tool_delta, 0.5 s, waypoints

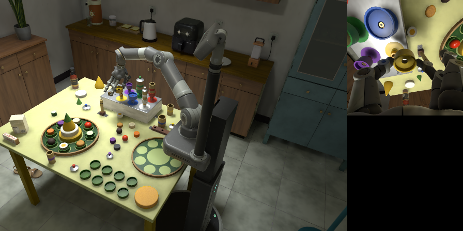R -329 1059 1702, -12 99 1, -64 -7 -77, 54, tips 0 -40 176, 30 95 176, 0 37 178, -30 104 173. Base. Camera 2133, 5 60 80, 100 -8 0

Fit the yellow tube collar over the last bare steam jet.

R479461517501499501485t500510498i500500500m500486497r500500500 B500500500
